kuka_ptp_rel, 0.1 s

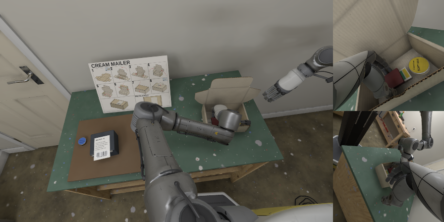R joints 69 70 -72 103 123 -61 -90, 601 -254 165, 25 10 -96, -50 86 -4, 45, tips 14 20 134, 25 81 136, 7 81 135, -11 82 131. L joints 64 31 -96 113 20 -81 108, 561 -8 33, 2 0 -100, -100 4 -2, 49, tips 12 -10 134, 25 -75 136, 6 -75 136, -12 -75 132. Torso joints 797. Base. Camera 133 251 823, 54 3 -84, -4 -100 -6

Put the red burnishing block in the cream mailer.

R: PTP_REL {A1 -0.06, A2 -0.02, A3 -0.03, A4 0.01, A5 -0.04, A6 0.06, A7 -0.03}
R: GRIP(45.5)
L: PTP_REL {A1 2.23, A2 1.13, A3 1.39, A4 3.03, A5 2.73, A6 -1.93, A7 -0.09}
L: GRIP(50.3)
L: SET_thumb({thumb_x -0.4, thumb_y 2.3, thumb_z 0.0})
L: SET_index({index_x 0.0, index_y -1.2, index_z 0.0})
L: SET_middle({middle_x 0.0, middle_y -2.2, middle_z 0.3})
